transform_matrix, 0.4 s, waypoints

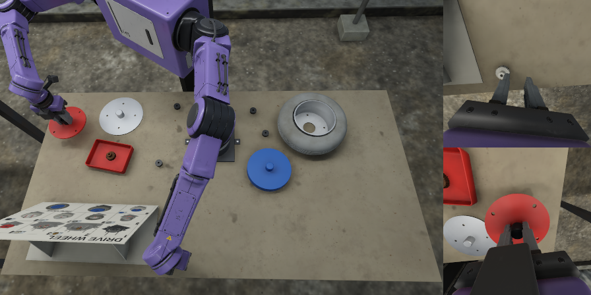R 457 -170 88, 0 0 -100, 62 -78 0, 25. L 579 480 54, 0 0 -100, -33 95 0, 32. Base. Camera 517 639 957, -32 -27 -91, -59 81 -3
right matrix: 0.785 0.620 -0.003 0.457 0.620 -0.785 0.002 -0.170 -0.001 -0.003 -1.000 0.088; gripper: 0.025
left matrix: -0.945 -0.327 0.001 0.579 -0.327 0.945 -0.003 0.480 0.000 -0.003 -1.000 0.054; gripper: 0.032
base: 0.000 0.000 0.000

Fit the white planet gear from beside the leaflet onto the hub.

right matrix: 0.785 0.620 -0.002 0.457 0.620 -0.785 0.003 -0.170 0.000 -0.003 -1.000 0.089; gripper: 0.000
left matrix: -0.943 -0.333 0.001 0.599 -0.333 0.943 -0.003 0.450 0.000 -0.003 -1.000 0.035
